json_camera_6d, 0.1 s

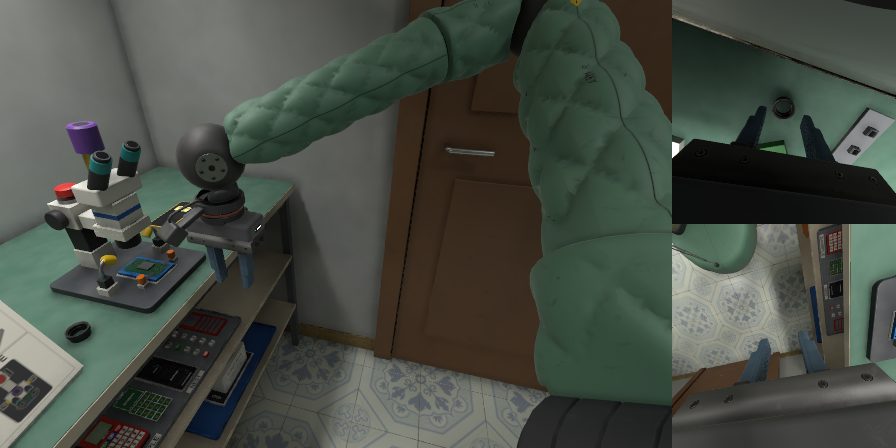R -170 88 543, -1 86 52, -96 -15 23, 40. L -888 237 412, -1 85 52, 17 -51 84, 49. Base. Camera 1290, 1 -86 -52
{"right": {"position": [-0.170, 0.088, 0.543], "rotation": [-0.273, 0.492, -0.826, -0.962, -0.153, 0.227], "gripper": 0.040}, "left": {"position": [-0.888, 0.237, 0.412], "rotation": [-0.985, -0.095, 0.145, 0.173, -0.514, 0.840], "gripper": 0.049}, "base": [0.000, 0.000, 0.000]}

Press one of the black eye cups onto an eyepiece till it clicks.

{"right": {"position": [-0.170, 0.088, 0.543], "rotation": [-0.273, 0.492, -0.827, -0.962, -0.153, 0.227], "gripper": 0.040}, "left": {"position": [-0.888, 0.237, 0.411], "rotation": [-0.985, -0.095, 0.145, 0.173, -0.513, 0.841], "gripper": 0.049}, "base": [0.000, 0.000, 0.000]}
